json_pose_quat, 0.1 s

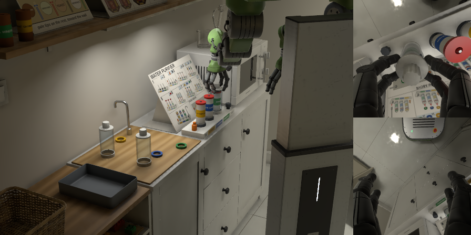R 367 -131 1031, 0 0 -100, 0 100 0, 126, tips 18 -74 147, 18 74 147, -18 74 147, -18 -74 147. L 659 82 956, 0 0 -100, -40 92 0, 43, tips 18 29 146, 18 -30 146, -18 -30 146, -18 29 146. Base. Camera -1525 891 1749, 89 -25 -38, -27 -96 -1
{"right": {"position": [0.367, -0.131, 1.031], "rotation": [0.001, 0.000, -1.000, 0.000], "gripper": 0.126, "thumb": [0.018, -0.074, 0.147], "index": [0.018, 0.074, 0.147], "middle": [-0.018, 0.074, 0.147], "ring": [-0.018, -0.074, 0.147]}, "left": {"position": [0.659, 0.082, 0.956], "rotation": [0.000, 0.205, -0.979, -0.001], "gripper": 0.043, "thumb": [0.018, 0.029, 0.146], "index": [0.018, -0.030, 0.146], "middle": [-0.018, -0.030, 0.146], "ring": [-0.018, 0.029, 0.146]}, "base": [0.000, 0.000, 0.000]}

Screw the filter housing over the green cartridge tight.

{"left": {"position": [0.658, 0.082, 0.956], "rotation": [0.001, -0.015, -1.000, -0.001], "gripper": 0.028, "thumb": [0.018, 0.017, 0.142], "index": [0.018, -0.009, 0.141], "middle": [-0.018, -0.010, 0.140], "ring": [-0.018, 0.010, 0.140]}}
